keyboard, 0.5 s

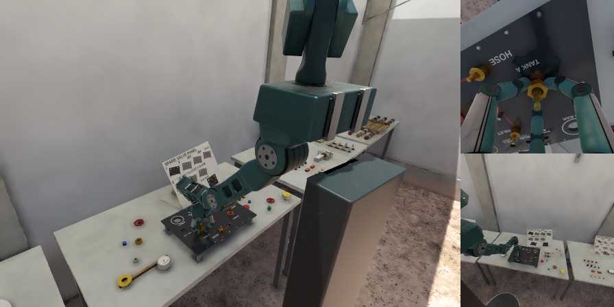R -106 817 911, 0 100 1, -99 0 16, 27, tips 0 -22 152, 19 11 152, -19 11 152. Base. Camera 899, 2 42 91, 100 -4 0

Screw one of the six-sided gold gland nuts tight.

> d1 f1 q19 z5 thumb 0 -13 4 index 15 8 6 middle -16 9 6
